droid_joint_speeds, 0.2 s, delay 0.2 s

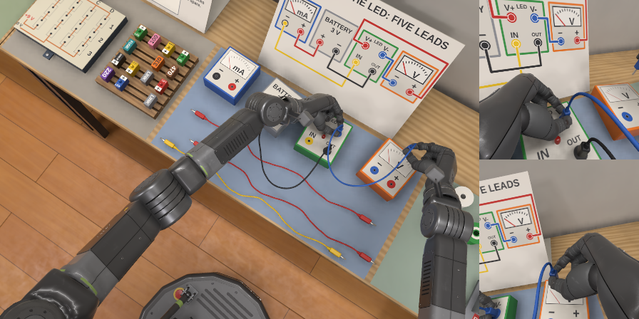R joints 76 13 -86 39 85 -23 54, 742 -50 952, 18 68 -71, 97 -26 0, 0, tips 16 36 124, 17 57 126, 7 45 62, -10 44 55, -22 42 51. L joints 54 11 -26 35 70 -40 1, 705 117 872, 8 -69 -72, -100 -6 -6, 1, tips 20 -36 124, 16 -58 125, 6 -45 63, -10 -43 56, -22 -42 51. Torso joints 341. Base. Camera 287 53 1873, 19 18 -96, 66 -75 -1

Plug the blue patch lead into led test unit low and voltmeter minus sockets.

[0.00, 0.00, -0.01, 0.01, -0.01, 0.00, 0.01, 1.00, 0.000, 0.000, 0.000, 0.000, 0.000, 0.000, 0.000, 0.000, 0.000, 0.000, 0.000, 0.000, 0.000, 0.000, 0.000, 0.00, 0.00, 0.00, 0.01, -0.01, -0.01, 0.02, 0.91, -0.003, 0.028, 0.001, 0.000, -0.021, 0.000, 0.000, -0.002, 0.010, 0.001, 0.006, 0.007, -0.002, 0.005, 0.005, 0.001, 0.000, 0.000, 0.00]
